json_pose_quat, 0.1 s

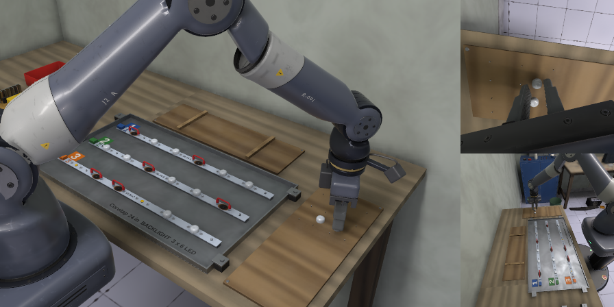R 502 -339 27, 1 0 -100, -91 -41 -1, 24. Base. Camera -195 -599 640, 67 50 -55, 60 -80 1
{"arm": {"position": [0.502, -0.339, 0.027], "rotation": [0.001, -0.839, 0.545, -0.005], "gripper": 0.024}, "base": [0.000, 0.000, 0.000]}

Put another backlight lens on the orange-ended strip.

{"arm": {"rotation": [0.001, -0.841, 0.541, -0.005]}}
